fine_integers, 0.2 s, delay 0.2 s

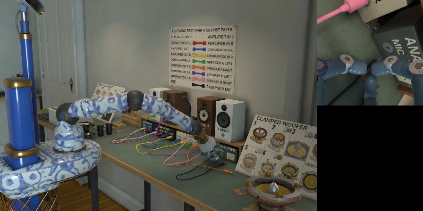R 706 -372 34, 68 3 -73, 40 -85 34, 9, tips 0 -13 132, 8 5 132, -12 8 133. Base. Camera -592 -1452 642, 63 75 -20, 77 -64 0
70570,-37199,3380,26558,7789,10659,890,0,-1336,13249,842,504,13205,-1198,758,13269,0,0,0

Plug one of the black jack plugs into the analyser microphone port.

71837,-37046,2350,26455,7565,10872,0,0,-981,13035,818,479,13183,-817,303,12954,-1,1,0
